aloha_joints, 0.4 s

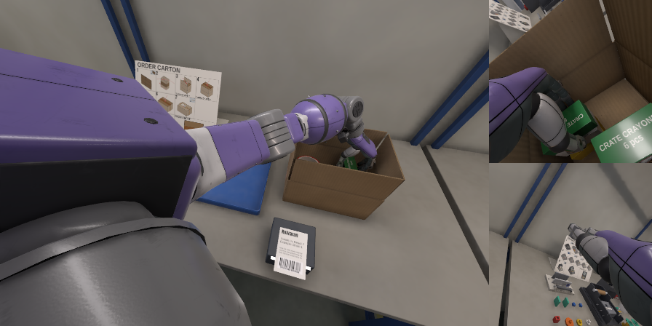R joints 36 100 -39 120 32 -16 65, 467 -369 331, 49 8 -87, 85 15 50, 30, tips 55 104 74, 26 144 97, 4 153 102, -18 147 95. L joints 70 16 -40 36 68 -65 -53, 617 161 105, -4 5 -100, -58 81 7, 50, tips 15 -14 125, 21 -79 125, 4 -79 125, -12 -80 122. Torso joints 527. Base. Head 51 48. Camera 69 61 601, 42 52 -75, 77 -63 0
[1.224, 0.285, -0.696, 0.623, 1.184, -1.132, -0.930, 0.52, 0.015, -0.014, 0.125, 0.021, -0.079, 0.125, 0.004, -0.079, 0.125, -0.012, -0.080, 0.122, 0.636, 1.753, -0.683, 2.096, 0.559, -0.271, 1.129, 0.31, 0.055, 0.104, 0.074, 0.026, 0.144, 0.097, 0.004, 0.153, 0.102, -0.018, 0.147, 0.095, 0.527, 0.000, 0.000, 0.000, 0.886, 0.841]

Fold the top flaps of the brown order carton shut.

[1.225, 0.303, -0.697, 0.673, 1.178, -1.157, -0.895, 0.53, 0.015, -0.014, 0.124, 0.021, -0.079, 0.125, 0.004, -0.079, 0.125, -0.012, -0.081, 0.122, 0.637, 1.754, -0.684, 2.097, 0.558, -0.271, 1.130, 0.31, 0.055, 0.104, 0.074, 0.026, 0.144, 0.097, 0.004, 0.153, 0.103, -0.018, 0.147, 0.095, 0.527, 0.000, 0.000, 0.000, 0.885, 0.840]
